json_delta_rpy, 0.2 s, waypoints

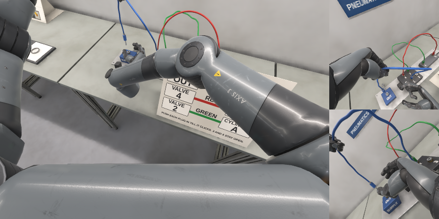R 678 166 154, 84 54 -5, 54 -84 5, 38, tips 17 20 123, 26 74 125, 6 74 125, -13 40 67. L 736 168 342, -18 -28 -94, -81 59 -2, 0, tips 16 -43 124, 24 -51 125, 6 -46 124, -14 -43 57. Base. Head 0 62. Camera 115 0 590, 47 0 -88, 0 -100 0

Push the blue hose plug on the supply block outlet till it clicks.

{"right": {"position": {"x": -0.2, "y": -0.4, "z": -1.2}, "rotation": {"roll": 0.0, "pitch": 0.1, "yaw": 0.0}, "thumb": {"thumb_x": 0.1, "thumb_y": -0.2, "thumb_z": 0.0}, "index": {"index_x": -0.5, "index_y": 0.1, "index_z": 0.0}, "middle": {"middle_x": 0.0, "middle_y": 0.1, "middle_z": 0.0}, "ring": {"ring_x": -0.2, "ring_y": 0.1, "ring_z": -0.4}}, "left": {"position": {"x": -0.2, "y": -0.2, "z": -0.1}, "thumb": {"thumb_x": 5.5, "thumb_y": -30.0, "thumb_z": -15.0}, "index": {"index_x": -1.9, "index_y": 17.8, "index_z": -7.6}, "middle": {"middle_x": 0.0, "middle_y": 13.1, "middle_z": -8.6}, "ring": {"ring_x": 0.2, "ring_y": 0.4, "ring_z": 0.0}}}
